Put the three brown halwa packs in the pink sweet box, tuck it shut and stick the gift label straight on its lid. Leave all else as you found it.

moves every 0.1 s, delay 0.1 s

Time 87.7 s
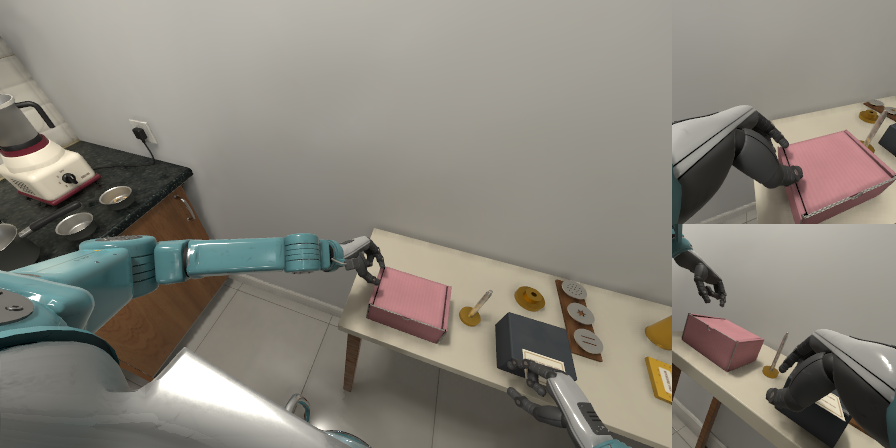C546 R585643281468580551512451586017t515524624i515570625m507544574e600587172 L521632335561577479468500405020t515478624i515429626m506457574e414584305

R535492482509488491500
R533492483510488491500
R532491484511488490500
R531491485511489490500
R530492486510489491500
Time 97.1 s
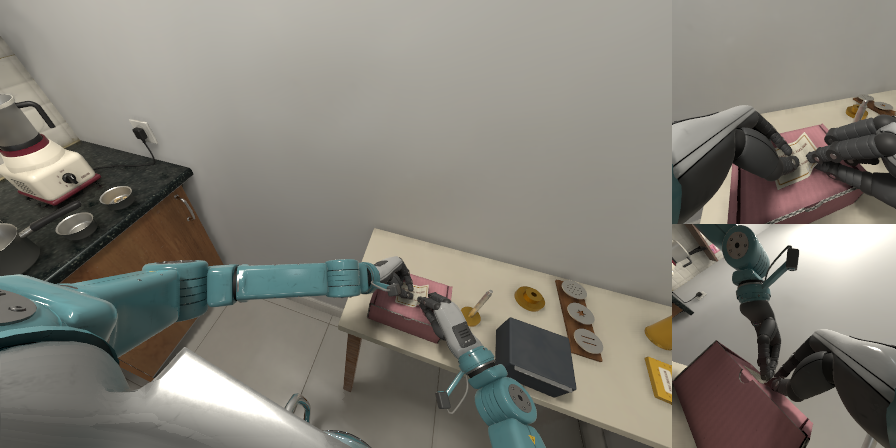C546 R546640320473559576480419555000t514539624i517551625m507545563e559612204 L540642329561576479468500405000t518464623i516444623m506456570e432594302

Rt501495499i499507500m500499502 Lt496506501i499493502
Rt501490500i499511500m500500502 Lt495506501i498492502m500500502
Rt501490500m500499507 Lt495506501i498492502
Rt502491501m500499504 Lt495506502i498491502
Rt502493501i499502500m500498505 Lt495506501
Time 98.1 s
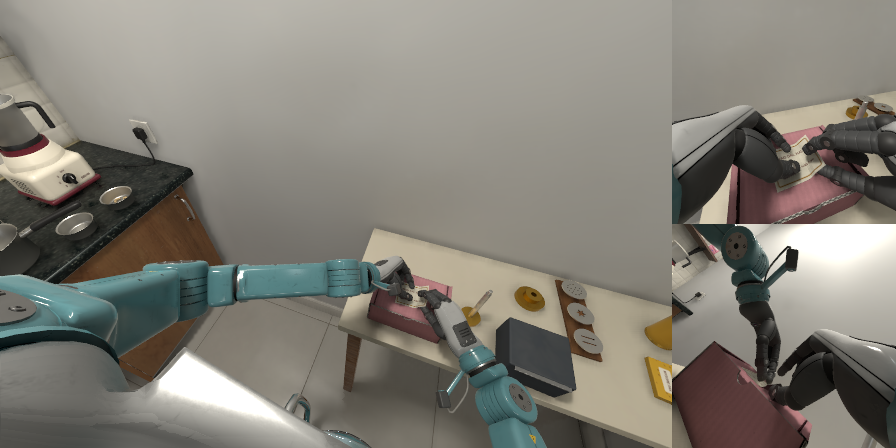C546 R546639321473559576480419555008t514529623i515563625m507542572e559612204 L540641329562576480468501405008t515470625i516438626m506457574e432595302

R512496489e518497487
R519496492m499501501e516497492 L498504501t497500500
R521498504t499499500m499501501 Lt498498499i499496500
R518500520t497501500m500501501 L497503502t498497499
R512505523t497502499 Lt498497499i499499500
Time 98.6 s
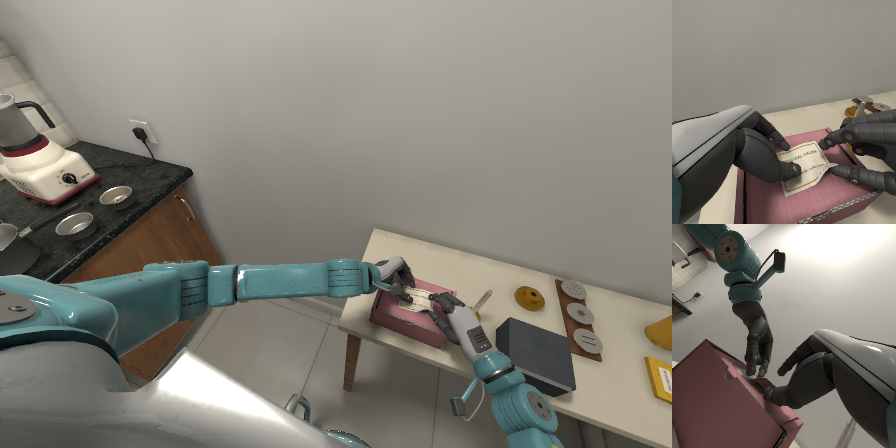C546 R553638318473559576480419555014t519524625i515563625m506543573e566611202 L541641329561576479468501405013t514473626i515434626m507457575e432595302

R505509512t497503499 Lt498497499
R501510502t496501500 L490503502t500496499i500501500
Rt496498501 L477503503t501492498i501507498m500500498
Rt496495501 L485503500i501509498m500500497
Rt496493501 L510502492t501494498i501508498m500500497
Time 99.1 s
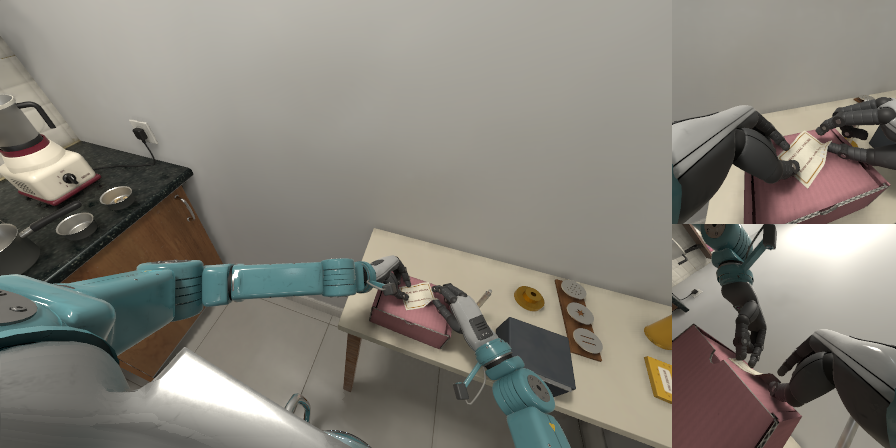C546 R555640324472559576480419555005t517533623i515563625m507543574e567611209 L536641329561576480468501405007t515468624i515435625m507457574e428594302

Rt496492501 L531501486t501495499i501505499m500500497
Rt499491502 L537501484t501498500i500502500m500500497
Rt500490502 L527499492t499508502i499495501m500500502e525503500
Rt500489502 L514496501t499511503i499493502m500500502e513497505
Rt501488502 L506497508t499507502e506496505
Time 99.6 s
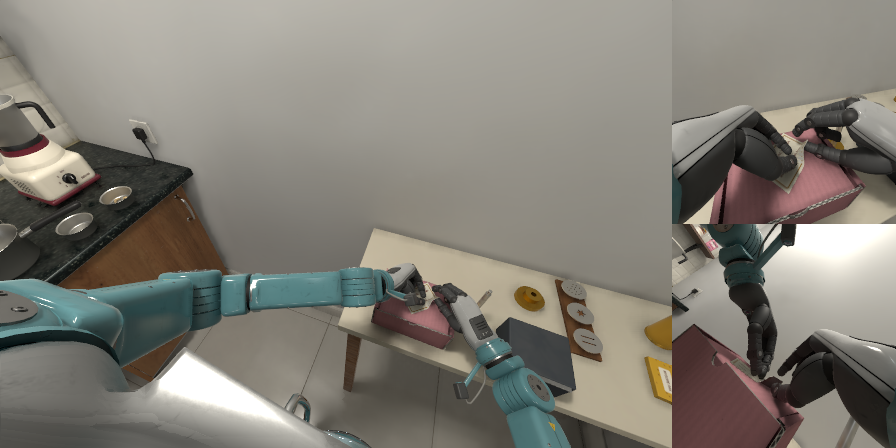C546 R555640324473559576480419555005t513533623i515563625m507543574e567611208 L546642324561577479468500405000t516462623i516443624m507456570e438597300

Rt501487502 L503502510t500502501m500500502
Rt502487503 L494504511t500499500i499500500
Rt502487503 L478503513
Rt502486503 L466503515t499498499
L460503516i500499500
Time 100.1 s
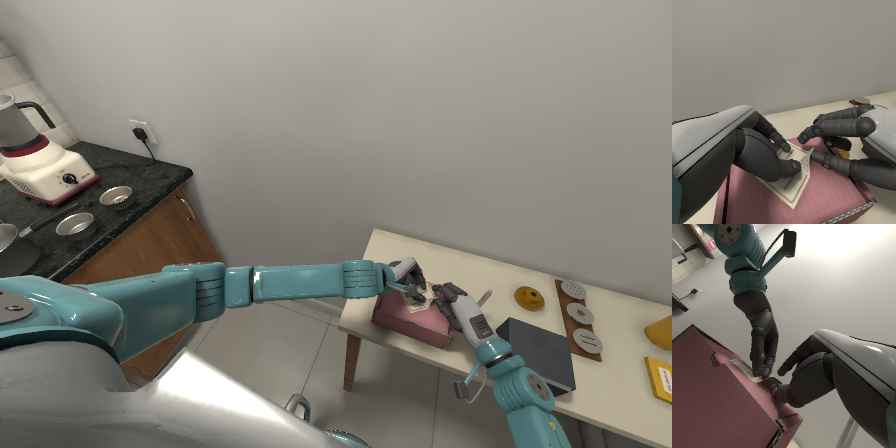C546 R556640324473558576480419555006t514532624i515563625m507543574e567611209 L546641329561576479468500405008t516470625i515438625m507457574e437595302

Rt502485502 L465498514
L474492512
R499500499t503484502 L476482510e475482511
R499492499 L469473510
R502485491 L468471509
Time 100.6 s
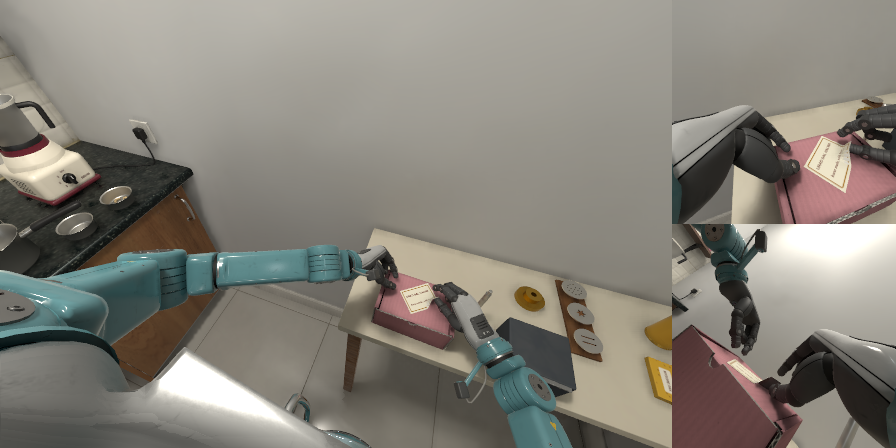C546 R556639324473559576480419555009t515530625i515563625m507543574e567611208 L529638335561577480468500405007t515469624i515437625m507457574e422589305

R506480478 L474475506
R510476470t500498499 L480479505
R511476468t499503499 L482481505
R511476468t499506499 L481481506
R511477469t499508499 L481481506
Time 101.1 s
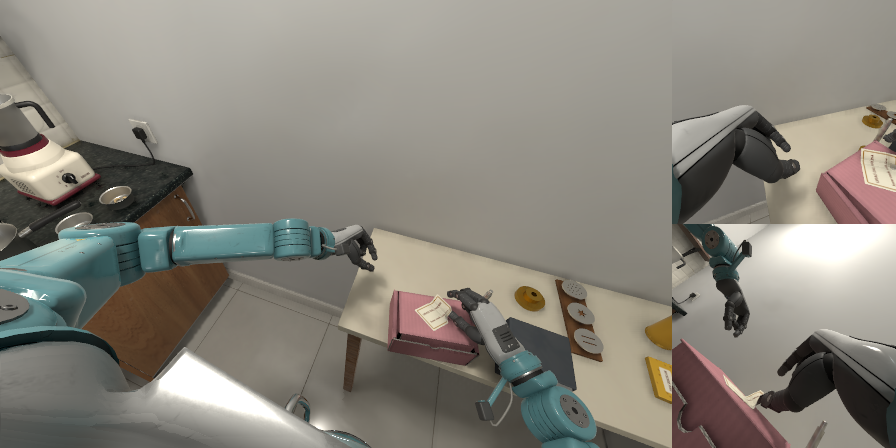C546 R559628313473559576480419556022t517516626i515563625m507543574e577608195 L516625339561577480468500405007t515469624i515437625m507457574e408578307

R508483477t499508499 L486486504
R504492489t498509499 L494493501
R500498498t499508499e497500498
Rt499507499
hold
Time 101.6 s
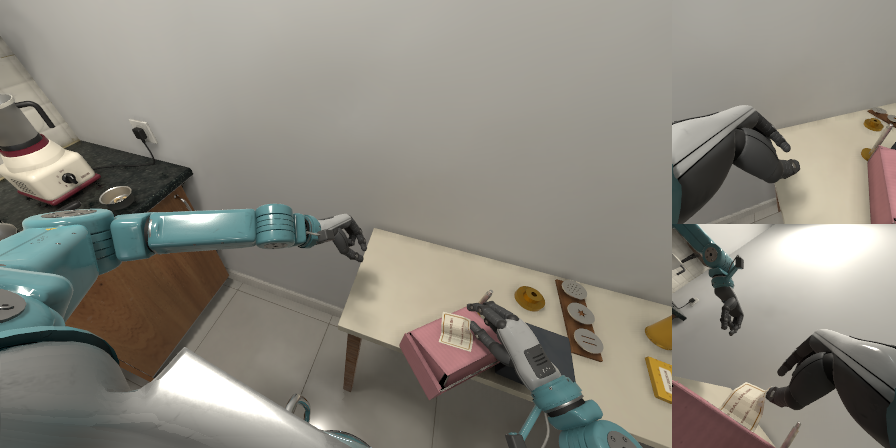C546 R563621304473559576480419555012t515526625i515563625m507543574e582604184 L510619340561577479468500405007t515469624i515437625m507457574e403572307

Rt499504499
hold
Rt500503500
Rt500502500
hold
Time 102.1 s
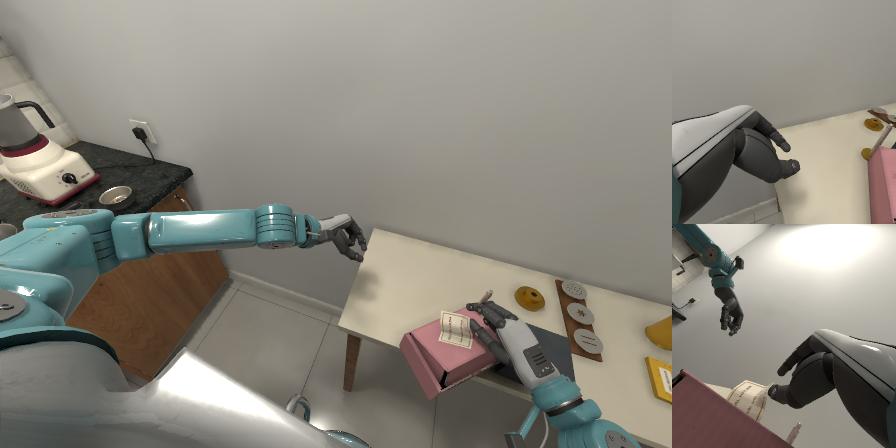C546 R563621304473559576480419555008t515530624i515563625m507543574e582604185 L510619340561577479468500405007t515469624i515437625m507457574e403572307

Rt500501500 Lt499508502i499489501m499499505
Lt498529501i499466498m498488524
Lt498547495i502448490m496454540
Rt501500500 Lt500555483i502449482m497423529
Lt500540482i505470486m498427507
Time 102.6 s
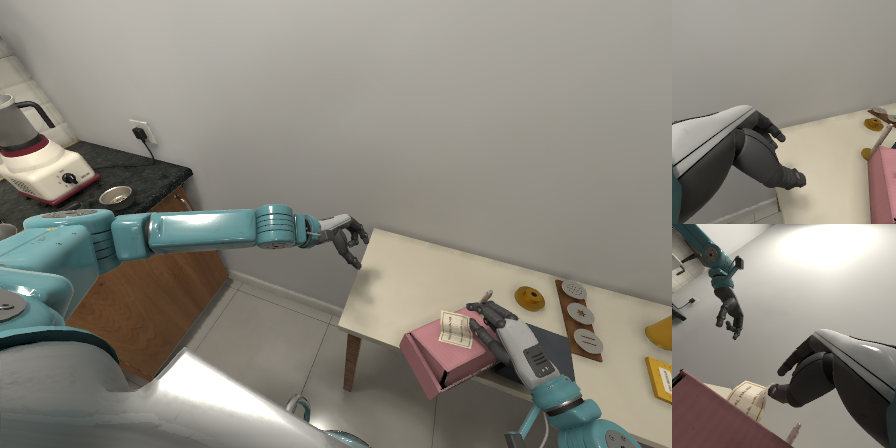C546 R563621304473559576480419555008t515530624i515563625m507543574e582604185 L510619340561577479468500405057t514495626i515404624m504443601e403572307

Li505484489m501456492
Rt500499499 Lt501507493i504493495
Lt501503497
L501501498500499501500t501501498
L506505485500494503500
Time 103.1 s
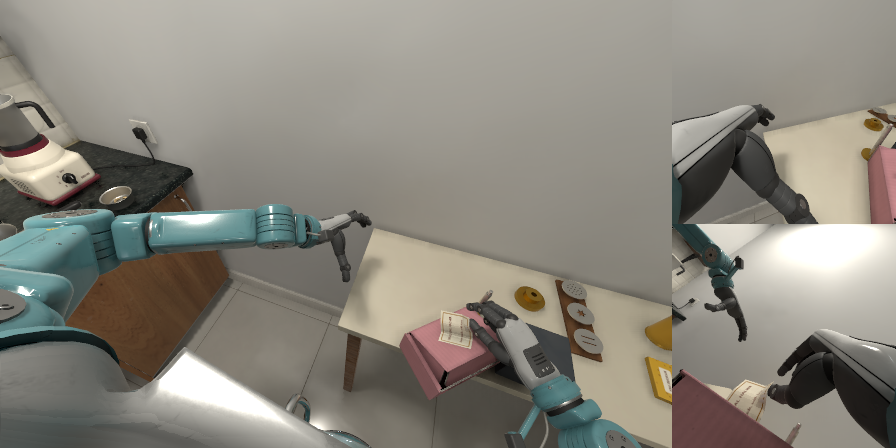C546 R563621304473559576480419555009t515530624i515563625m507543574e582604185 L510619340561577479468500405096t514536607i521371607m504370608e403572307

L512509471500488506500
Rt499500501 L515510465500484507500
L515509465501483508500e531534490
L515510464500483508500e537533489
L515510464500483508500e543533486
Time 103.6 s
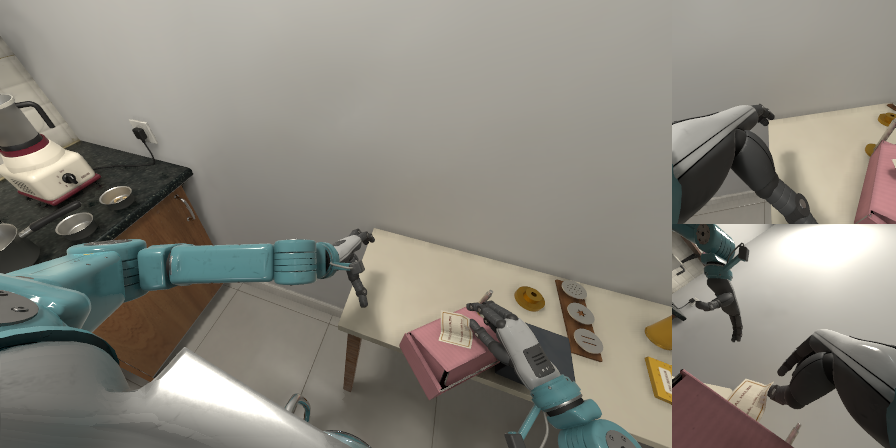C546 R563621304473559576480419555009t515529624i515563625m507543574e582604185 L516623327556582492488498401096t515536606i521370607m504370608e412586303

L515510464500484508500e547531482
L515510464500484508500e549528479
Rt500499500 L515511464500484508500e551524476
L516511465500484508500
Rt501500500 L516512469500488507500
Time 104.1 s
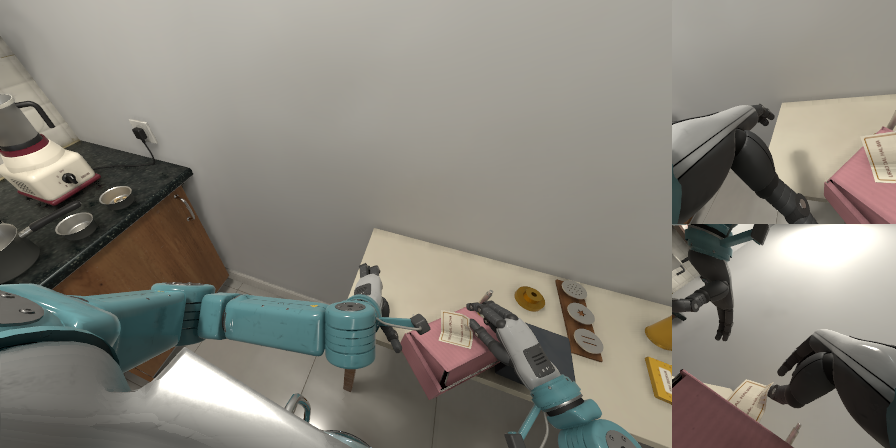C546 R563621304473559576480419555009t515529625i515563625m507543574e582604185 L524629309545589507519498402096t515536606i521370607m504370608e437601293

Rt501500500 L517512475500492504500
L517514480
L518515483500499501500
L518515485e517501490
L518515486e516500491
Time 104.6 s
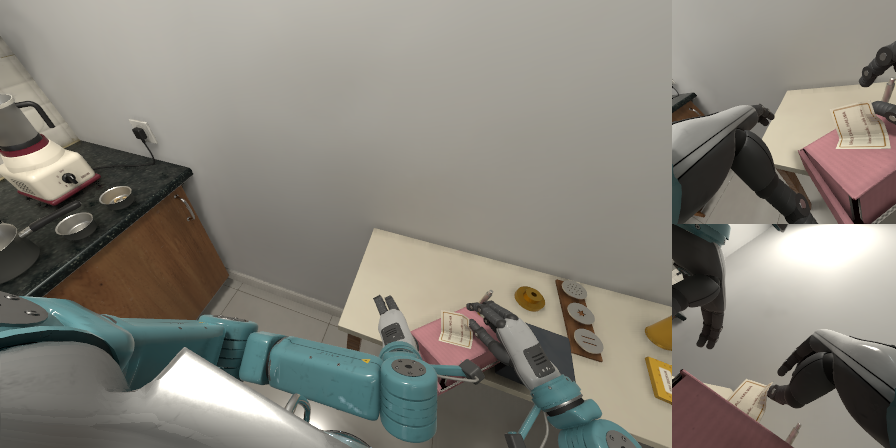C546 R563621304473559576480419555010t515528625i515563625m507543574e582604185 L533636296537592513532500405096t515536606i521370607m504370608e454606282

L516516490
L513516493
L511516496
L509515497
Rt500501499 L506509498
